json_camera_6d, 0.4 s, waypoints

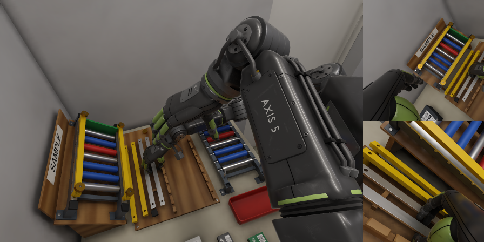R -119 210 886, -3 73 68, -95 18 -24, 23, tips 15 28 124, 24 66 125, 6 65 125, -10 40 66, -21 39 60. L 12 27 433, 7 72 70, 99 5 -14, 96, tips 15 12 123, 21 -106 124, 4 -106 125, -13 -107 122, -28 -104 102. Base. Camera 782, -6 -72 -70
{"right": {"position": [-0.119, 0.210, 0.886], "rotation": [0.297, 0.653, -0.697, -0.955, 0.183, -0.236], "gripper": 0.023, "thumb": [0.015, 0.028, 0.124], "index": [0.024, 0.066, 0.125], "middle": [0.006, 0.065, 0.125], "ring": [-0.010, 0.040, 0.066], "little": [-0.021, 0.039, 0.060]}, "left": {"position": [0.012, 0.027, 0.433], "rotation": [0.135, -0.697, 0.704, 0.989, 0.046, -0.143], "gripper": 0.096, "thumb": [0.015, 0.012, 0.123], "index": [0.021, -0.106, 0.124], "middle": [0.004, -0.106, 0.125], "ring": [-0.013, -0.107, 0.122], "little": [-0.028, -0.104, 0.102]}, "base": [0.000, 0.000, 0.000]}

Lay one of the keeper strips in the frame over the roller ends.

{"right": {"position": [-0.119, 0.211, 0.887], "rotation": [0.296, 0.653, -0.697, -0.955, 0.185, -0.233], "gripper": 0.013, "thumb": [0.015, 0.033, 0.124], "index": [0.024, 0.058, 0.126], "middle": [0.006, 0.062, 0.126], "ring": [-0.010, 0.040, 0.066], "little": [-0.021, 0.039, 0.059]}, "left": {"position": [0.012, 0.028, 0.434], "rotation": [0.135, -0.696, 0.705, 0.989, 0.045, -0.144], "gripper": 0.096, "thumb": [0.015, 0.012, 0.123], "index": [0.021, -0.106, 0.124], "middle": [0.004, -0.106, 0.125], "ring": [-0.013, -0.107, 0.122], "little": [-0.028, -0.104, 0.102]}, "base": [0.000, 0.000, 0.000]}
